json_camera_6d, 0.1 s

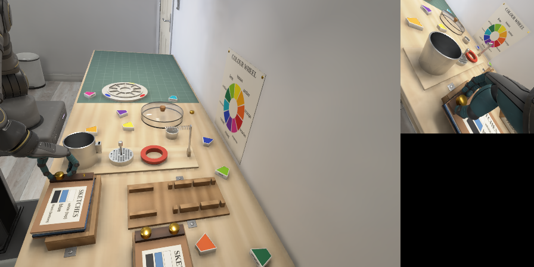R -373 106 624, -14 84 53, 85 -17 49, 30, tips 13 18 104, 20 61 105, 5 61 105. Base. Camera 1350, 13 -83 -54
{"arm": {"position": [-0.373, 0.106, 0.624], "rotation": [-0.502, -0.520, 0.691, 0.854, -0.172, 0.491], "gripper": 0.030, "thumb": [0.013, 0.018, 0.104], "index": [0.020, 0.061, 0.105], "middle": [0.005, 0.061, 0.105]}, "base": [0.000, 0.000, 0.000]}

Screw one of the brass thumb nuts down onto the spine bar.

{"arm": {"position": [-0.375, 0.105, 0.626], "rotation": [-0.939, -0.280, 0.199, 0.317, -0.484, 0.815], "gripper": 0.030, "thumb": [0.013, 0.018, 0.104], "index": [0.020, 0.060, 0.105], "middle": [0.005, 0.060, 0.105]}, "base": [0.000, 0.000, 0.000]}
